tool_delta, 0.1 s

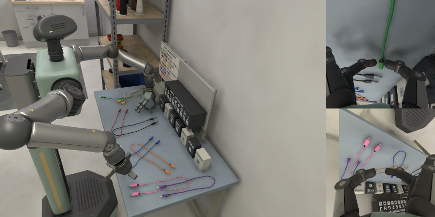R -101 863 666, 16 92 35, -81 -8 58, 18, tips 0 -19 129, 23 100 131, 0 17 130, -23 100 131. L -25 1004 1362, 5 97 -25, 88 8 47, 16, tips 0 18 129, 23 -103 129, 0 -16 131, -23 -102 129. Base. Camera 1020, 4 59 81, 100 -8 0

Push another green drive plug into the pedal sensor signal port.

R500500500500500500501t500500500i500503497m500500500r500503497 L501500505500500500501t500500500i500500500m500500500r500500500 B500500500
